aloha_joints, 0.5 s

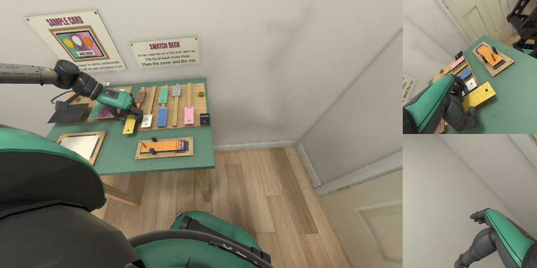R joints 52 40 -12 141 27 -74 118, 502 -129 1256, 63 78 -4, 78 -62 11, 96, tips 15 -12 123, 21 106 124, 4 106 125, -13 107 122, -28 104 102. L joints 19 111 -44 103 -25 49 81, 366 439 829, 1 -1 -100, -42 91 -1, 19, tips 17 -23 107, 17 -69 108, 6 -44 68, -10 -40 60, -21 -40 54. Torso joints 208. Base. Head 23 47. Camera 144 31 1244, 50 26 -82, 38 -92 -6
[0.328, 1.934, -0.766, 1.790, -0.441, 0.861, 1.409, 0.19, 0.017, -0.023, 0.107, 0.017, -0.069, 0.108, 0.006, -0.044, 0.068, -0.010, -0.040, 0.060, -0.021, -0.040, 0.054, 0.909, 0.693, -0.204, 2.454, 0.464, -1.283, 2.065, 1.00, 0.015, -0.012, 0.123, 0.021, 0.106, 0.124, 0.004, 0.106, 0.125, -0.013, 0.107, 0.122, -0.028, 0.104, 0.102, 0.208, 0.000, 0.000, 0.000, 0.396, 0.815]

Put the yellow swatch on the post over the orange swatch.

[0.257, 1.884, -0.498, 1.871, -0.660, 1.163, 1.337, 0.04, 0.017, -0.026, 0.105, 0.017, -0.065, 0.107, 0.006, -0.045, 0.064, -0.010, -0.042, 0.057, -0.021, -0.041, 0.052, 0.908, 0.693, -0.205, 2.454, 0.463, -1.283, 2.065, 1.00, 0.015, -0.012, 0.123, 0.021, 0.106, 0.124, 0.004, 0.106, 0.125, -0.013, 0.107, 0.122, -0.028, 0.104, 0.102, 0.208, 0.000, 0.000, 0.000, 0.396, 0.814]
